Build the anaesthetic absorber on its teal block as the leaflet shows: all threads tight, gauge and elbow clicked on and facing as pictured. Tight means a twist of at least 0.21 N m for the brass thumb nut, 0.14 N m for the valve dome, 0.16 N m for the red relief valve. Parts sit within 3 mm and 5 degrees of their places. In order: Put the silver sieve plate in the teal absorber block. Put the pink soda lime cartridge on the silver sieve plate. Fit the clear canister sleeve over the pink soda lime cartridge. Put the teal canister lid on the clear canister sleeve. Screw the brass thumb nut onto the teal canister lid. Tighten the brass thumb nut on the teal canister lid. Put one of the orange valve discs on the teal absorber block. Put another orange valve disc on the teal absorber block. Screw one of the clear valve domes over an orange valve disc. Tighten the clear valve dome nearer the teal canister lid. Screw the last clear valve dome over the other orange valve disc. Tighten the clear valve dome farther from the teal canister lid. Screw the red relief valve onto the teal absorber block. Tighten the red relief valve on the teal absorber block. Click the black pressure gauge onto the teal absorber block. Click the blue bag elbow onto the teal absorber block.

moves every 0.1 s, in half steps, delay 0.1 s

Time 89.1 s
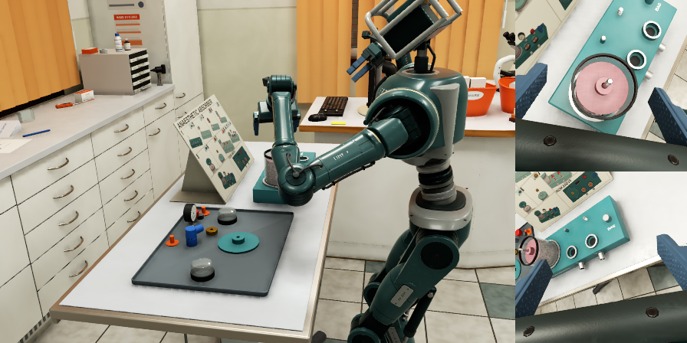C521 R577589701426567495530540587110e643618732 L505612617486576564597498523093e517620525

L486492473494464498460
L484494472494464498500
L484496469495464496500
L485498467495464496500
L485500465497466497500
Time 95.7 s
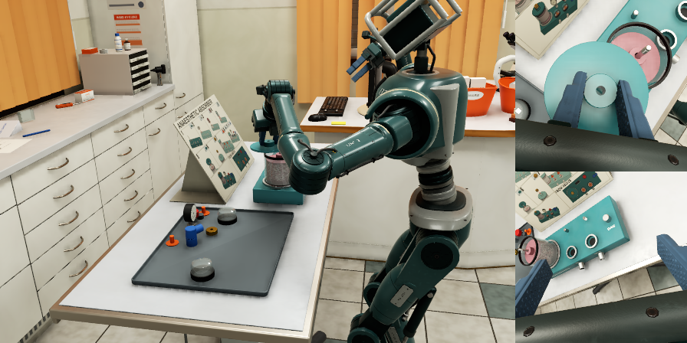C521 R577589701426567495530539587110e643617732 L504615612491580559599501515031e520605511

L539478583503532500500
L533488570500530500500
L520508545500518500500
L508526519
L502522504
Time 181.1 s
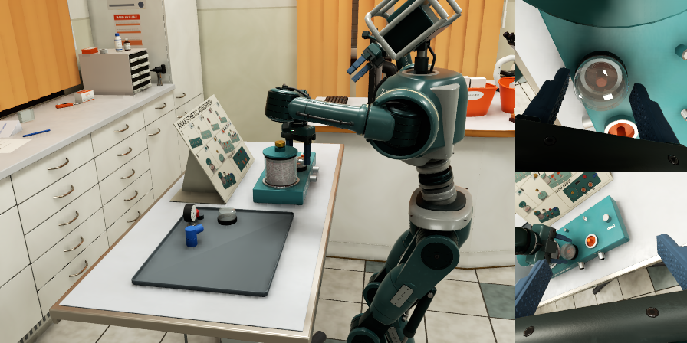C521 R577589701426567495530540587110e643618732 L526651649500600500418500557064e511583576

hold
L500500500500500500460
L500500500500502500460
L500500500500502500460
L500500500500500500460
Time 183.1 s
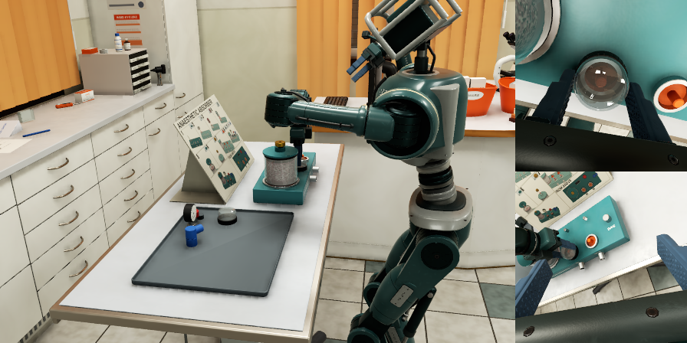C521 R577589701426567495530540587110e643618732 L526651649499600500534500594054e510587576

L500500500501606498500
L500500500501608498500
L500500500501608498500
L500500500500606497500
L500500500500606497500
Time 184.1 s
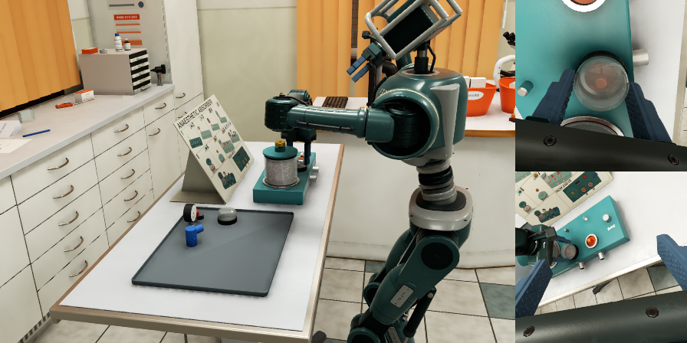C521 R577589701426567495530540587110e643618732 L526651649499600501570501428054e510590576

L500500500498608499500
L500500500498608499500
L500500500498608499500
L500500500498600499500
L500500500498562499500
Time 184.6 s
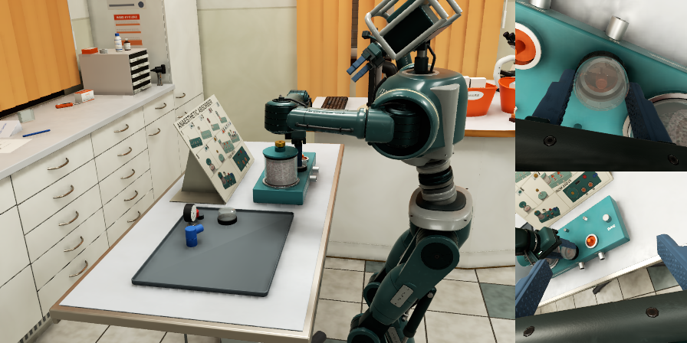C521 R577589701426567495530540587110e643618732 L526651649500600501472501404054e510591575

hold
hold
hold
L500500500497500500510
hold
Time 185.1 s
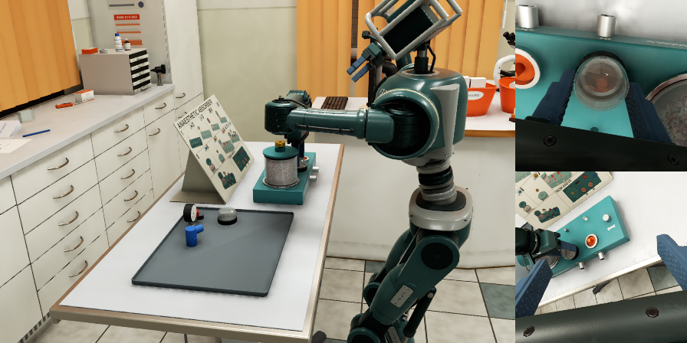C521 R577589701426567495530539587110e643618732 L526651649500600501468501405058e510591575

hold
L500500500500500500500
L500500500500476500500
L498500499500432500500
L498500499500402500500
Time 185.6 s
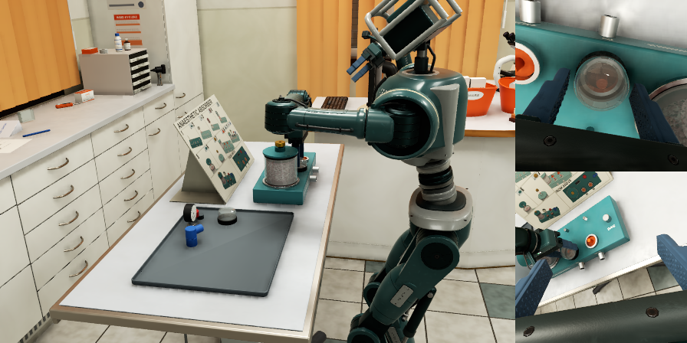C521 R577589701426567495530540587110e643618732 L526651649500600500501500400064e510591576

L500500500500394500500
L500500500499394502500
L500500500499394502500e502488504
L500500500500392500500
L500500500500392500500
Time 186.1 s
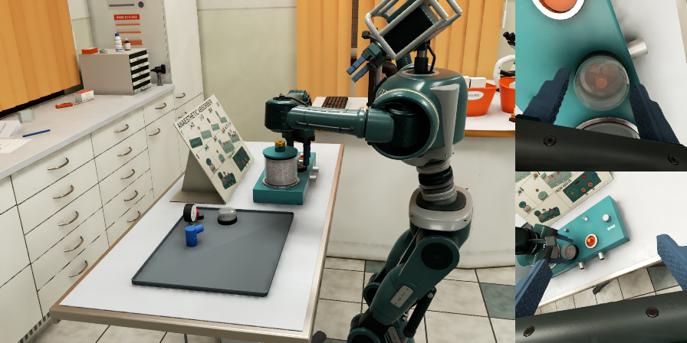C521 R577589701426567495530540587110e643618732 L526651649500600500580500440064e510590576

L500500500500394500500
L500500500499394502500
L500500500499394502500
L500500500500392500500
L500500500502392501500
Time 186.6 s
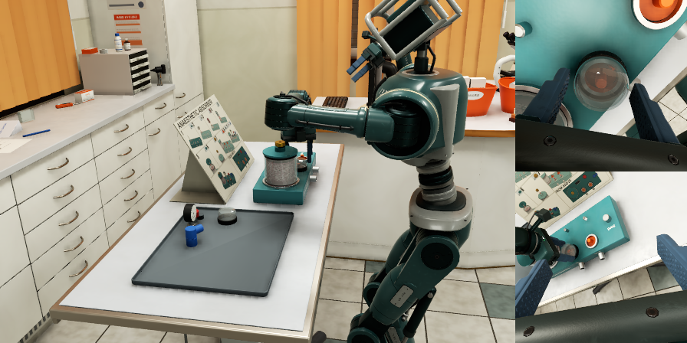C521 R577589701426567495530540587110e643617732 L526651649500600500589500546064e510589576

L500500500499394502500
L500500500499394502500
L500500500500392500500
L500500500500392500500e502488501
L500500500500394500500
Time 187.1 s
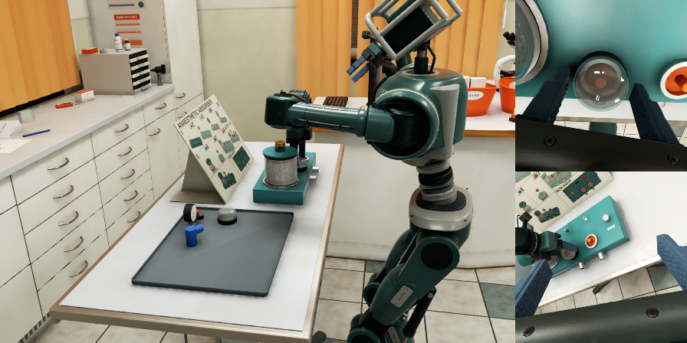C521 R577589701426567495530540587110e643617732 L526651649500600500518500598064e510587576

L502498501499394502500
L500500500499392502500
L500500500500392500500
L500500500500394500500
L500500500500418500500
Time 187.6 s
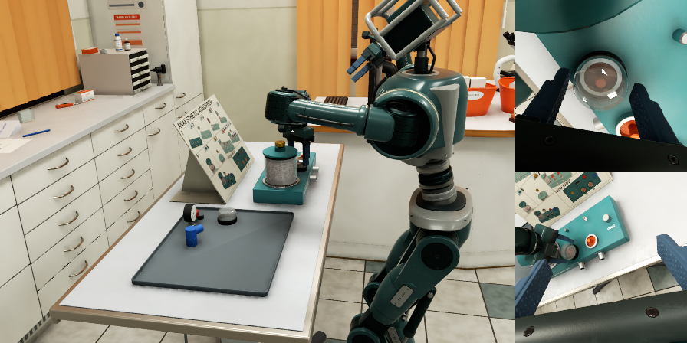C521 R577589701426567495530540587110e643618732 L526651649500600500426500567064e511585576

L500500500500460500500
hold
hold
L500500500500502500460
L500500500500500500460
L500500500500500500460
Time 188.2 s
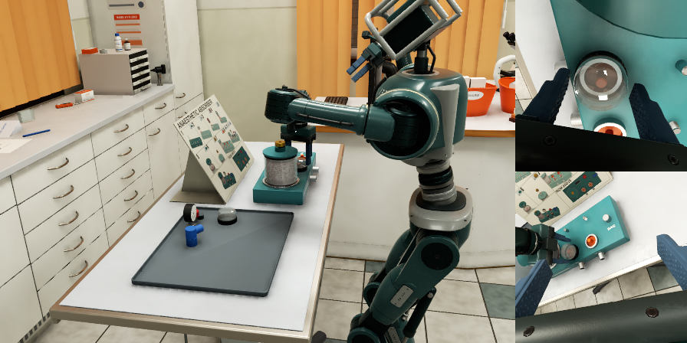C521 R577589701426567495530540587110e643618732 L526651649500600500416500554058e511584576

L500500500500500500460
L500500500500500500490
L500500500500500500490
L500500500500500500490
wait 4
L500500500500546500500
L500500500500590500500
L500500500500606500500
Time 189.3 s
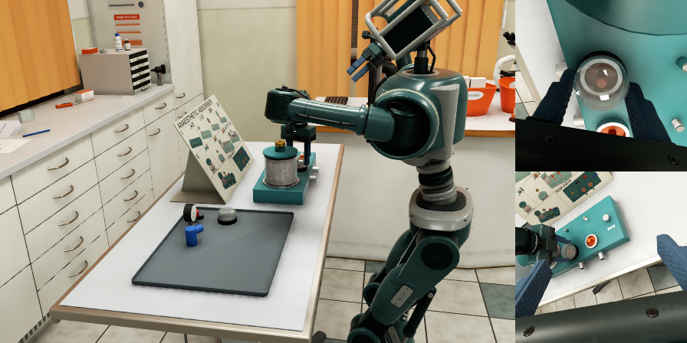C521 R577589701426567495530540587110e643618732 L526651649500600500430500572053e511585576

L500500500500606500500
L500500500501606498500
L500500500501608498500
L500500500500608500500
L500500500501608498500
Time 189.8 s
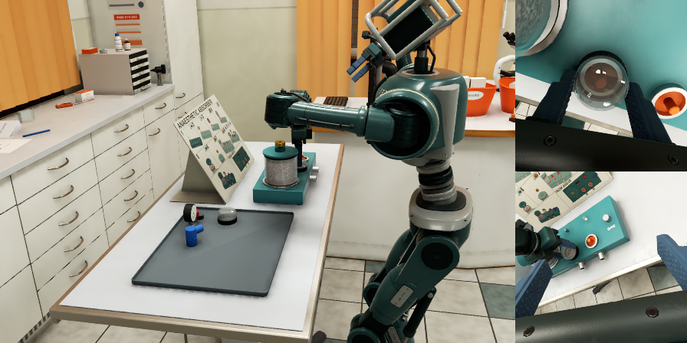C521 R577589701426567495530540587110e643617732 L526651649499600500524500597053e510587576

L500500500500606497500
L500500500500606500500
L500500500501608498500
L500500500501608498500e500498500
L500500500501606498500
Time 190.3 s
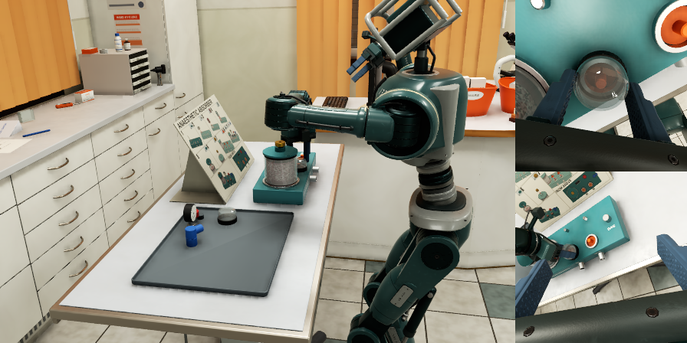C521 R577589701426567495530540587110e643617732 L526651649499600500598501521053e510589576

L500500500500606497500
L500500500500608497500
L500500500500606497500
L500500500500592497500
L500500500500578497500
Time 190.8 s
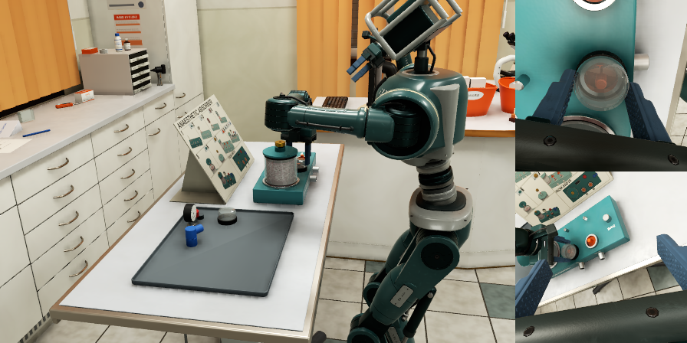C521 R577589701426567495530540587110e643618732 L526652649499600501573501431053e510590576

L500500500500566497500
L500500500498556499500
L500500500498546499500
L500500500498534499500
L500500500498520499500
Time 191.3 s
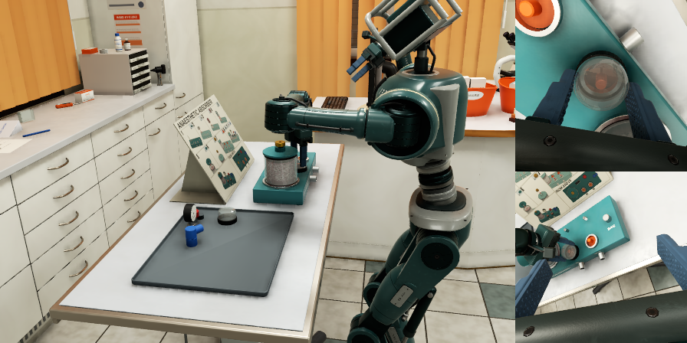C521 R577589701426567495530540587110e643618732 L526652649499600501533501405053e510591575

hold
hold
L500500500498502499510
hold
L500500500498500499500
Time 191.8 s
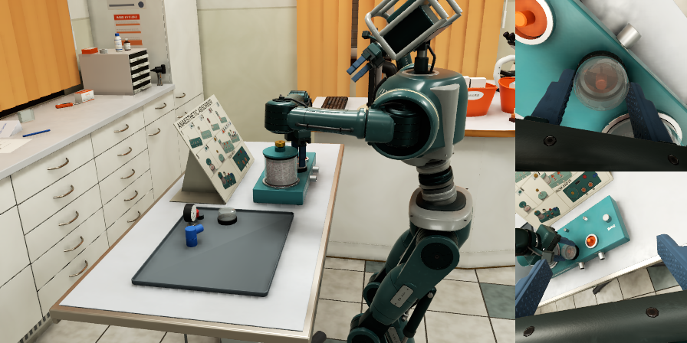C521 R577589701426567495530540587110e643618732 L526652649499600501529501404063e510591576

hold
hold
hold
L500476500
L500448500
L497424497
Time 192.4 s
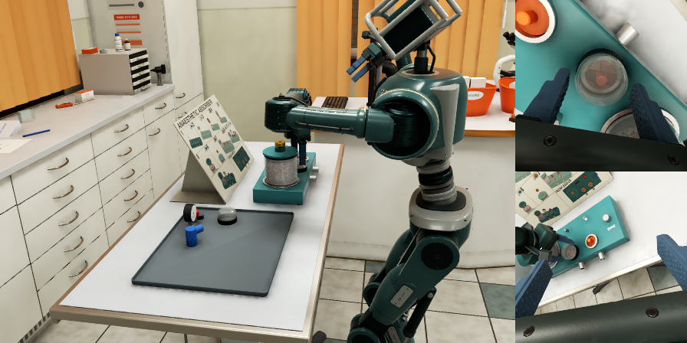C521 R577589701426567495530540587110e643618732 L526644649500600500529500404063e510588575

L492410491
L482404481
L474410469500496500515
L467428458500482500500
L461448450498470499500
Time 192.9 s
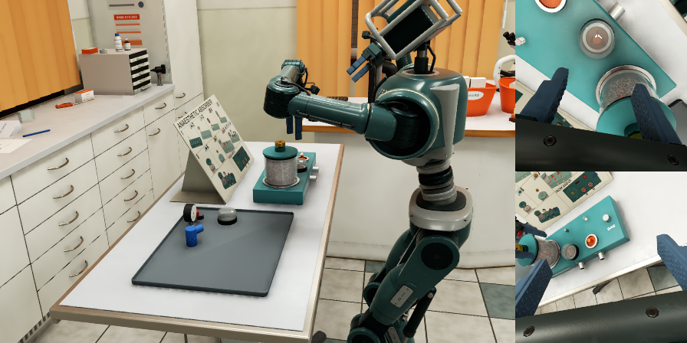C521 R577589701426567495530540587110e643618732 L520621641500600501538501408078e510577568

L451466440498466499500
L443476433500466500500e497484431
L440488425500466500500
L438500421497464500500
L435510422497464500500
